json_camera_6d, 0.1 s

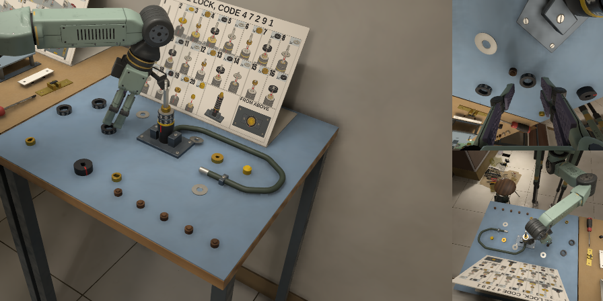R -268 -91 1110, -48 72 51, 11 62 -78, 49. Base. Camera 679, 8 -79 -61
{"arm": {"position": [-0.268, -0.091, 1.110], "rotation": [0.872, 0.316, 0.374, 0.110, 0.619, -0.778], "gripper": 0.049}, "base": [0.000, 0.000, 0.000]}

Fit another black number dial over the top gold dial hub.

{"arm": {"position": [-0.270, -0.091, 1.110], "rotation": [0.887, 0.294, 0.358, 0.110, 0.617, -0.779], "gripper": 0.049}, "base": [0.000, 0.000, 0.000]}
